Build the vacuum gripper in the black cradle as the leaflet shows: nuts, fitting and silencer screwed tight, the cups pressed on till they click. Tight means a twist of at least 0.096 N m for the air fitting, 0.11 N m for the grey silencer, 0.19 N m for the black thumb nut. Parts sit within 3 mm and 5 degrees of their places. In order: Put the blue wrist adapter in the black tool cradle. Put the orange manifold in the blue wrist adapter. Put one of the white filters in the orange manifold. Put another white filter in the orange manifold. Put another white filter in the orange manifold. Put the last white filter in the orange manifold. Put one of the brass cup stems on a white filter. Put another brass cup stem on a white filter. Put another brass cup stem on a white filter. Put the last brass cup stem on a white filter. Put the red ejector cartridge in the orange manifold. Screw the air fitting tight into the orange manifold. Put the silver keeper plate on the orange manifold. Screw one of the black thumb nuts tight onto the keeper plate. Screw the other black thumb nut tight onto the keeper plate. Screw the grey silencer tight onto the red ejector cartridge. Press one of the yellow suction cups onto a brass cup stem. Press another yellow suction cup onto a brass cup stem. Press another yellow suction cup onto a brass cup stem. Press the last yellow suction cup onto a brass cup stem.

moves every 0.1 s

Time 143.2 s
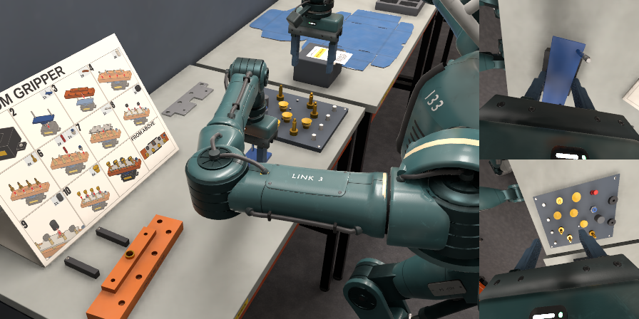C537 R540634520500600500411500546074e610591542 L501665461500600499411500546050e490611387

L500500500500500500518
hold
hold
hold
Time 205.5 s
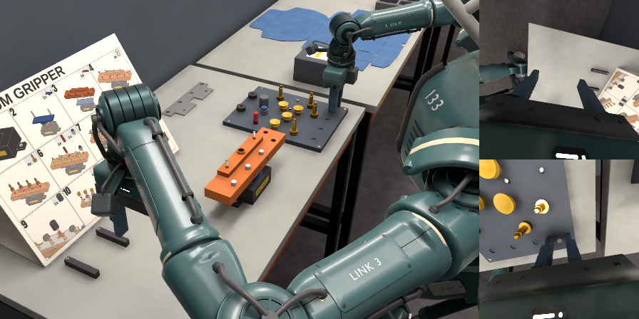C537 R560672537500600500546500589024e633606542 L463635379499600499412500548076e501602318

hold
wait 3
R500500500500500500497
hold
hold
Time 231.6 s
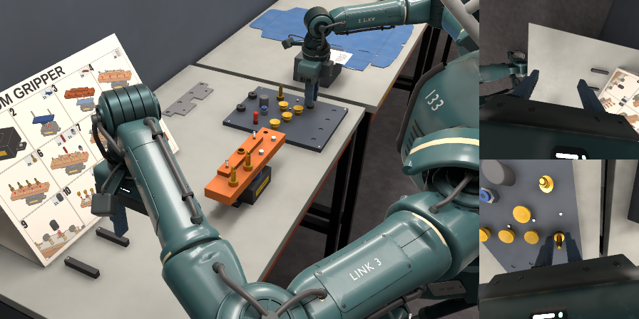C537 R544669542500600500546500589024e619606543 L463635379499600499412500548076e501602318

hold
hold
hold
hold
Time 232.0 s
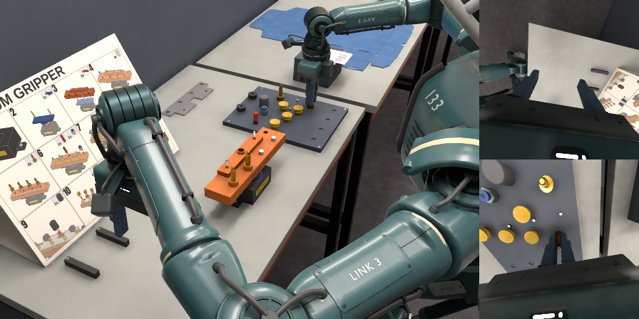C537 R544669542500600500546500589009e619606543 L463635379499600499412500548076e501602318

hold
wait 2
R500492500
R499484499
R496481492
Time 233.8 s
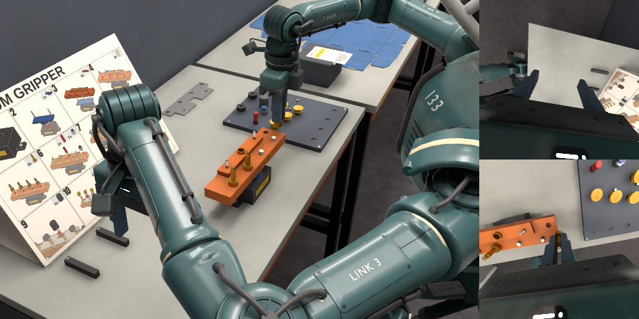C537 R517648486500600500546500589009e578599533 L463635379499600499412500548076e501602319

R477493450
R479495455
R482498462
R489503475
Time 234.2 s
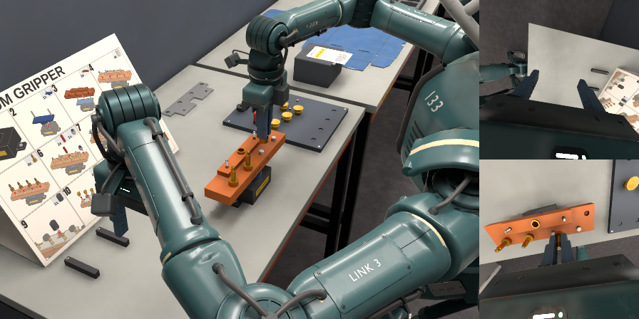C537 R509647468500600500546500589009e563597521 L463635379499600499412500548076e501602319

R495507488
R498506497
hold
hold
R500500500
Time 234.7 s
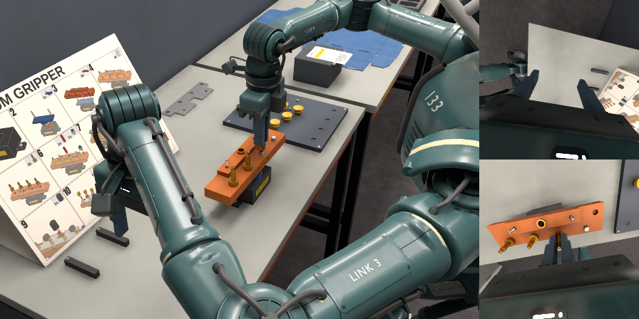C537 R508649466500600500546500589009e561598519 L463635379499600499412500548076e501602319

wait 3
R500501500
R501502500
R501504500
R500505500
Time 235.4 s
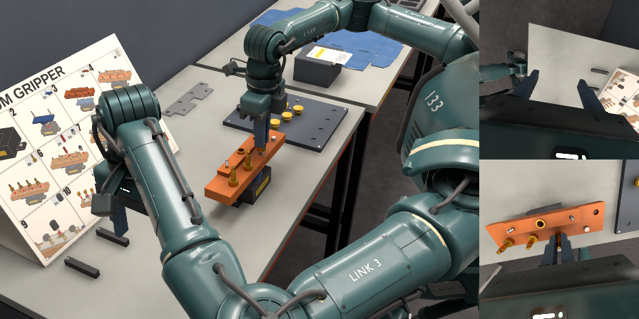C537 R509650466500600500546500589009e561598519 L463635379499600499412500548076e501602319

R500505500
R500505500
R500505500
R500505500
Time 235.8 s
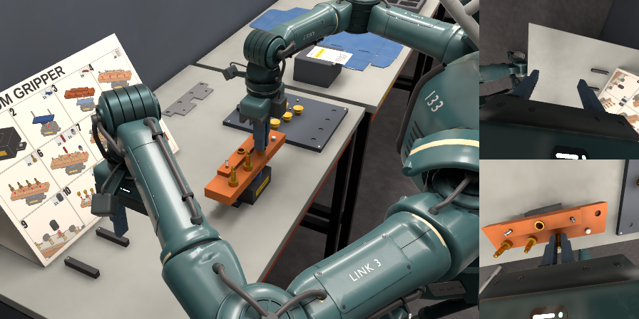C537 R508652466500600500546500589009e561599519 L463635379499600499412500548076e501602319

R500504500
hold
hold
R500501500500500500514
R500501500500500500509
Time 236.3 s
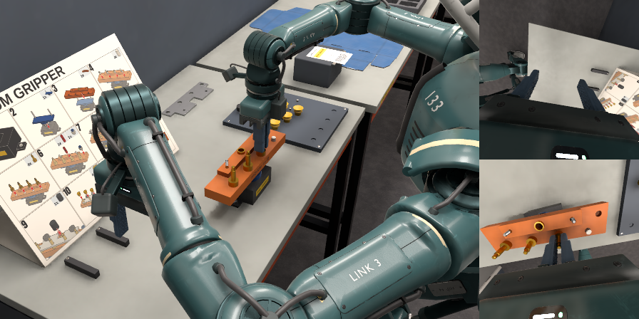C537 R508652466500600500546500589011e561600519 L463635379499600499412500548076e501602319

hold
hold
hold
hold
R500492500
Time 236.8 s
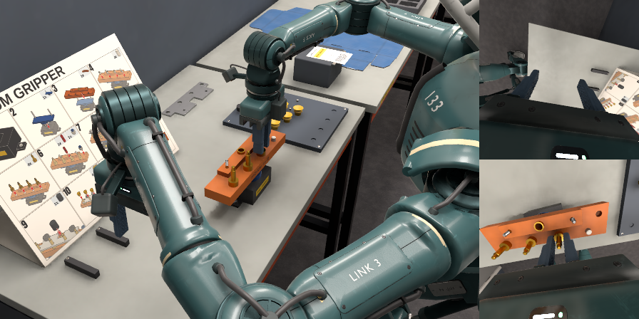C537 R509653466500600500546500589018e561600519 L463635379499600499412500548076e501602319

R500484501
R500476503
R501475507500500500505
R504484520
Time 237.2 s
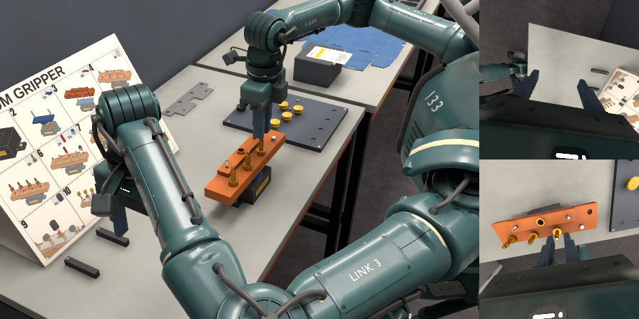C537 R509643468500600500546500589023e562596520 L463635379499600499412500548076e501602319

R506496534
R508505545
R510509550
R511511552
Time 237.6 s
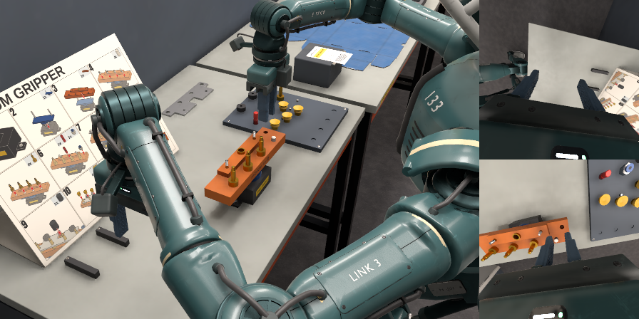C537 R513645487499600500546501589023e572597529 L463635379499600499412500548076e501602319

R510511553
R509510553e530502517
R510510553
R510510552
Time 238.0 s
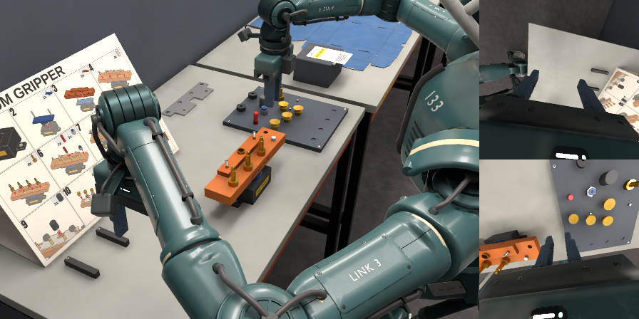C537 R517649510500600500546501589023e585599536 L463635379499600499412500548076e501602319

R510511553
R510511553
R510511553
R510511552
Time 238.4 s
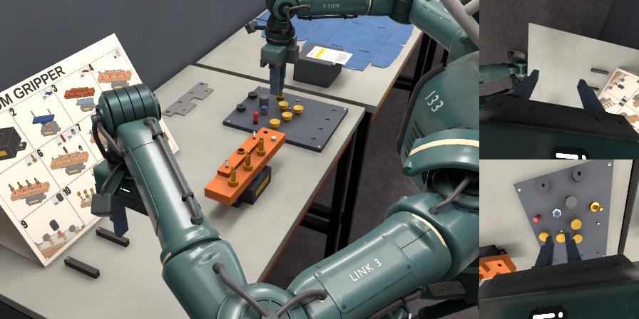C537 R521654532500600499546501589023e595602540 L463635379499600499412500548076e501602319

R510511551
R509509547
R507508540
R504508527
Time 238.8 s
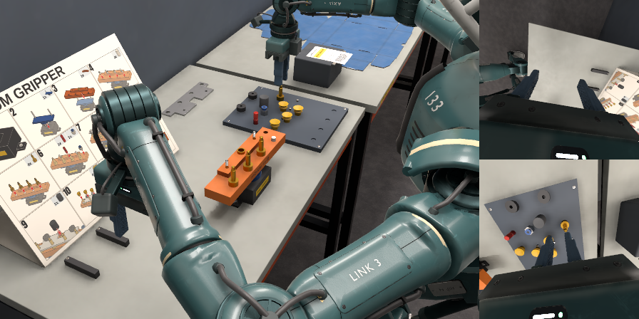C537 R525658550500600499546501589023e599604541 L463635379499600499412500548076e501602319

R503508515
R501505506
hold
hold
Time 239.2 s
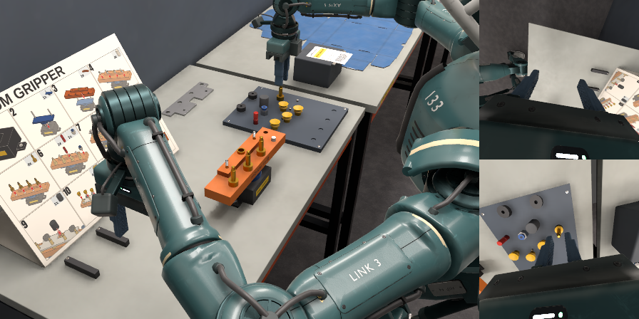C537 R525660553500600500546500589023e599605541 L463635379499600499412500548076e501602319

R500500499
hold
hold
hold
R500505500
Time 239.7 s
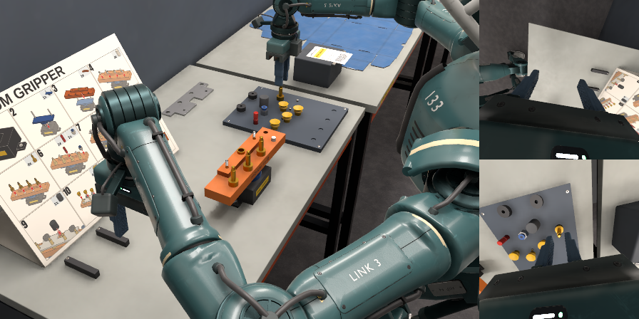C537 R525660552499600500546500589023e599605541 L463635379499600499412500548076e501602319

R500511500
R500518500
R499521500
R500518500
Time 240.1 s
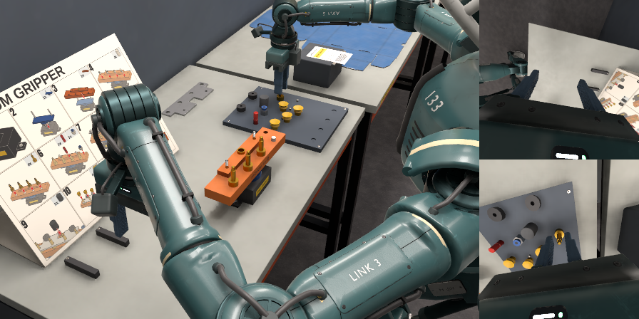C537 R525667552500600500546500589023e599607541 L463635379499600499412500548076e501602319

R500512500
R500505500
hold
hold
R500500500500500500477
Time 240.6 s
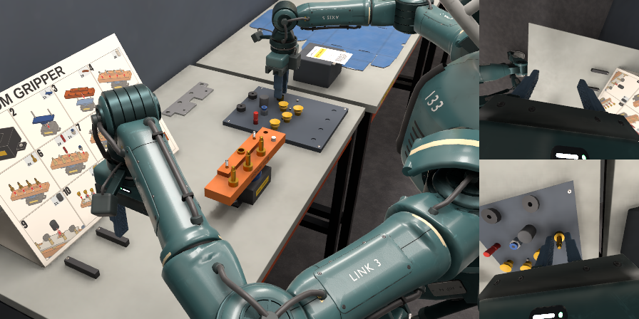C537 R525669552500600500546500589023e599608541 L463635379499600499412500548076e501602319

hold
hold
hold
hold
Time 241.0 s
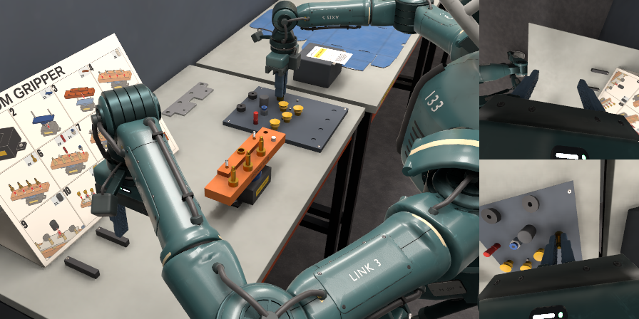C537 R525669553500600500546500589009e599608541 L463635379499600499412500548076e501602319

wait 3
R500492499
R500484498
R499480490e500488501
R498483480e499490500
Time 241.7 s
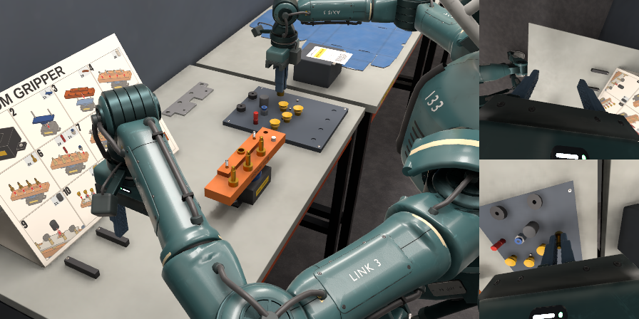C537 R525664551499600500546500589009e599606541 L463635379499600499412500548076e501602319

R495485465
R494487453
R493487446
R493487444
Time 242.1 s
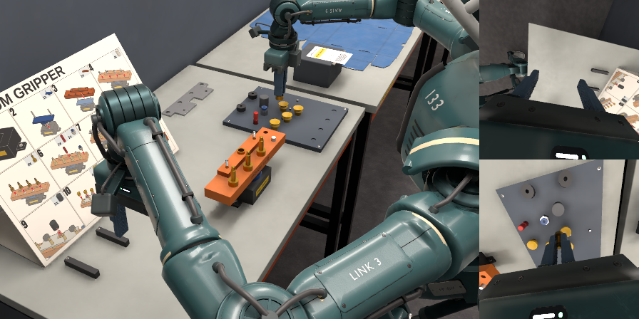C537 R523658533499600500546500589009e597604541 L463635379499600499412500548076e501602318

R493487443
R493487443
R493487443
R493487444e472490488
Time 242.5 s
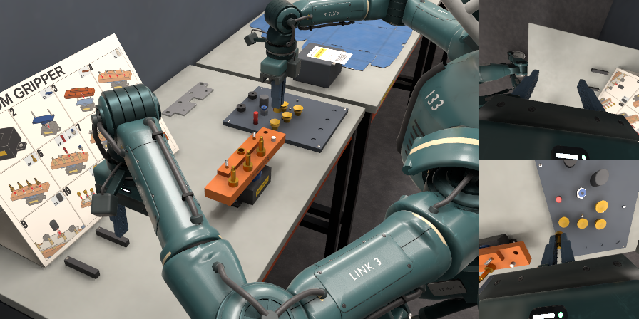C537 R520653509500600500546500589009e588602538 L463635379499600499412500548076e501602318

R492487444
R493487445
R494489451
R495492459
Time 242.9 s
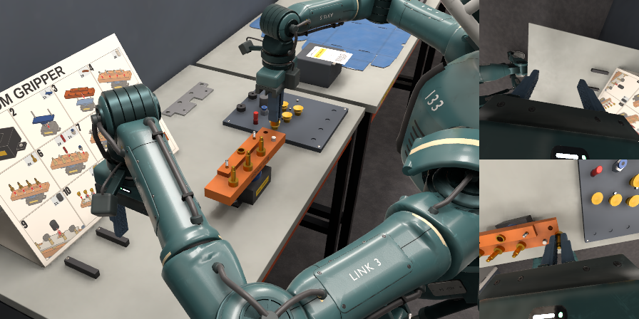C537 R517648487500600500546500589009e576598531 L463635379499600499412500548076e501602319

R497499473
R498505486
hold
R500502499
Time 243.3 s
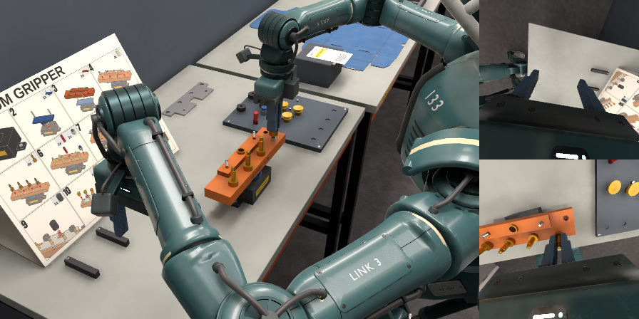C537 R516649479500600500546500589009e571599528 L463635379499600499412500548076e501602319

hold
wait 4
R500501500
R500502500
R500503500
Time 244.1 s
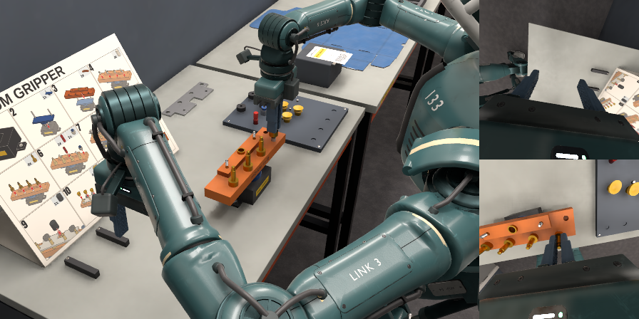C537 R516649479500600500546500589009e571599528 L463635379499600499412500548076e501602319

R500504500
R501505500
R501506500
R500506499
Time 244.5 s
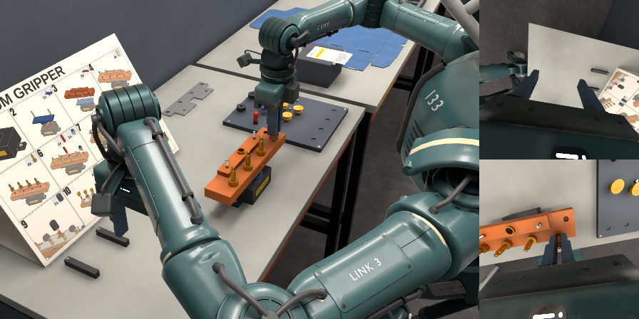C537 R516651479500600500546500589009e572600529 L463635379499600499412500548076e501602319

R499505499
R500504500
hold
hold
hold
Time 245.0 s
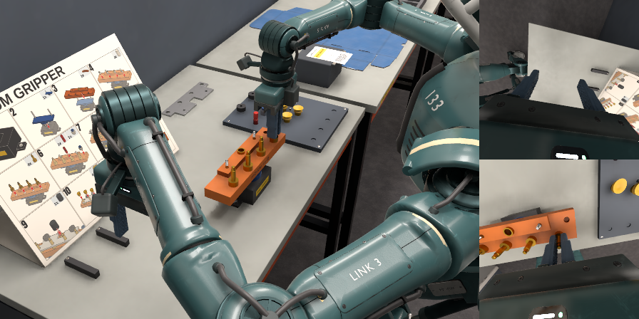C537 R516652479500600500546500589009e571601529 L463635379499600499412500548076e501602319

R500501500500500500515
R500501500500500500509
hold
hold
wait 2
